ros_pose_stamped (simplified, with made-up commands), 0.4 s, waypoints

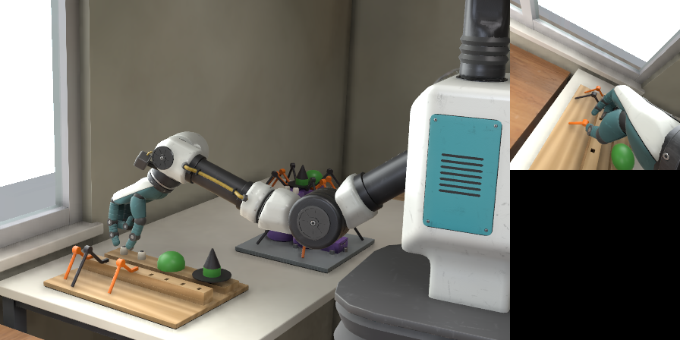R 686 -136 111, 3 24 -97, 99 -12 0, 9, tips 15 30 124, 15 64 125, 6 43 74, -10 40 66, -21 39 59. Base. Camera -240 1175 663, 43 -87 -24, -89 -45 3
pose: {position: {x: 0.6859, y: -0.1364, z: 0.1111}, orientation: {x: -0.744, y: -0.657, z: -0.091, w: 0.082}}
gripper: {position: 0.0088}
thumb: {thumb_x: 0.0148, thumb_y: 0.0300, thumb_z: 0.1243}
index: {index_x: 0.0151, index_y: 0.0641, index_z: 0.1254}
middle: {middle_x: 0.0064, middle_y: 0.0435, middle_z: 0.0742}
ring: {ring_x: -0.0098, ring_y: 0.0404, ring_z: 0.0662}
little: {little_x: -0.0209, little_y: 0.0394, little_z: 0.0594}
base: {forward: 0.0000, left: 0.0000, turn_left: 0.000}

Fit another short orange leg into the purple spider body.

pose: {position: {x: 0.6889, y: -0.1313, z: 0.1065}, orientation: {x: -0.741, y: -0.659, z: -0.097, w: 0.085}}
gripper: {position: 0.0089}
thumb: {thumb_x: 0.0148, thumb_y: 0.0299, thumb_z: 0.1243}
index: {index_x: 0.0149, index_y: 0.0639, index_z: 0.1253}
middle: {middle_x: 0.0063, middle_y: 0.0431, middle_z: 0.0740}
ring: {ring_x: -0.0098, ring_y: 0.0404, ring_z: 0.0663}
little: {little_x: -0.0216, little_y: 0.0395, little_z: 0.0589}
base: {forward: 0.0000, left: -0.0001, turn_left: 0.000}
